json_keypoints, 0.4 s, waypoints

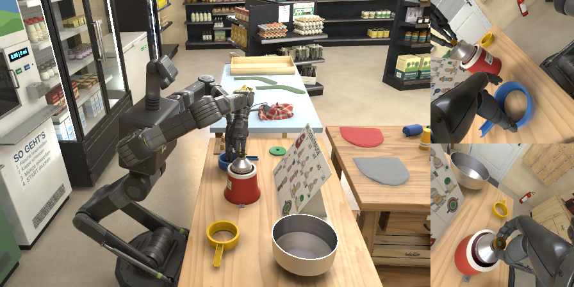R 441 -4 215, 0 0 -100, -3 -100 0, 24, tips 15 26 124, 24 64 126, 6 66 125, -11 43 56, -22 42 51. L 336 216 82, 0 0 -100, -17 98 0, 96, tips 15 12 123, 24 -106 124, 6 -106 126, -10 -40 66, -21 -39 59. Base. Camera 678 -1235 922, -24 85 -47, 97 25 -4
{"right": {"points": [440.8, -4.2, 334.8, 441.4, 18.1, 214.9, 440.3, -25.9, 214.8], "thumb": [14.7, 25.6, 124.2], "index": [24.2, 63.6, 125.7], "middle": [6.2, 65.7, 125.1], "ring": [-10.6, 42.9, 56.0], "little": [-21.9, 41.8, 50.7]}, "left": {"points": [336.5, 216.4, 202.4, 325.8, 273.6, 82.5, 346.0, 159.3, 82.3], "thumb": [14.6, 12.3, 122.9], "index": [23.6, -105.6, 124.1], "middle": [6.1, -106.3, 125.5], "ring": [-9.8, -40.4, 65.8], "little": [-21.3, -38.9, 59.4]}, "base": [0.0, 0.0, 0.000]}

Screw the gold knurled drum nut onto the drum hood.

{"right": {"points": [439.1, -5.5, 334.5, 450.1, 4.0, 214.5, 427.9, -15.5, 214.6], "thumb": [17.3, 42.4, 119.9], "index": [22.7, 55.8, 123.5], "middle": [5.7, 58.7, 123.0], "ring": [-9.9, 42.4, 55.8], "little": [-21.1, 41.0, 51.4]}, "left": {"points": [336.2, 216.4, 202.0, 325.5, 273.6, 82.1, 345.7, 159.4, 81.9], "thumb": [14.7, 12.4, 123.1], "index": [23.5, -105.5, 124.9], "middle": [6.0, -106.4, 125.8], "ring": [-9.9, -40.3, 64.9], "little": [-20.7, -39.0, 59.0]}, "base": [0.0, -0.1, 0.000]}
